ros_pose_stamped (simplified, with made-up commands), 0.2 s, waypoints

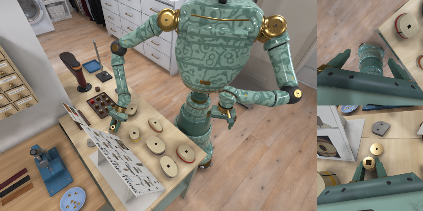R 392 -497 819, 68 -20 -71, -29 -96 -1, 29. L 327 101 960, 6 0 -100, 2 -100 0, 110. Base. Camera 942 -81 1722, -66 -15 -74, -23 97 0
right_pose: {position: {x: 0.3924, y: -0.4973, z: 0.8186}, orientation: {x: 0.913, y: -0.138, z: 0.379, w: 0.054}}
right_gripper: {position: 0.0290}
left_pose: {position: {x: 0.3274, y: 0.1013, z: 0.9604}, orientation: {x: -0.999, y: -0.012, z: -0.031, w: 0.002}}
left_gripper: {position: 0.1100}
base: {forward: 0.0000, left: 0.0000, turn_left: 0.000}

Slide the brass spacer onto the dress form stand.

right_pose: {position: {x: 0.3921, y: -0.4981, z: 0.8202}, orientation: {x: 0.913, y: -0.138, z: 0.379, w: 0.054}}
right_gripper: {position: 0.0003}
left_pose: {position: {x: 0.3275, y: 0.1015, z: 0.9604}, orientation: {x: -0.999, y: -0.012, z: -0.031, w: 0.002}}
base: {forward: 0.0000, left: -0.0001, turn_left: 0.000}
